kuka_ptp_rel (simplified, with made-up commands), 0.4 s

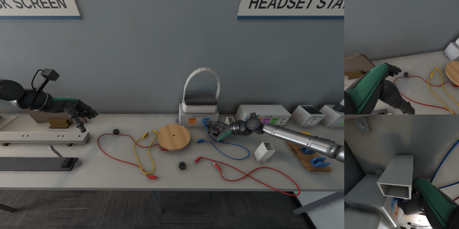R joints 67 57 -86 86 116 -27 133, 601 -182 45, 64 76 -6, -11 1 -99, 0, tips 14 41 123, 16 62 127, 6 45 62, -10 43 56, -22 41 51. L joints 88 85 -84 108 93 -55 44, 491 319 177, -12 -49 -87, -96 -18 23, 96, tips 15 12 123, 21 -106 124, 4 -106 125, -13 -107 122, -28 -104 102. Torso joints 260. Base. Head 0 35. Camera 136 -1 521, 75 0 -66, 0 -100 0

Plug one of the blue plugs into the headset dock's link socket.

R: PTP_REL {A1 -0.05, A2 -0.14, A3 0.07, A4 -0.25, A5 0.12, A6 -0.10, A7 -0.15}
R: SET_thumb({thumb_x -2.6, thumb_y -23.0, thumb_z 9.6})
R: SET_index({index_x -4.4, index_y 31.4, index_z 12.0})
L: PTP_REL {A1 -0.01, A2 -0.17, A3 -0.02, A4 -0.18, A5 -0.01, A6 -0.03, A7 0.00}
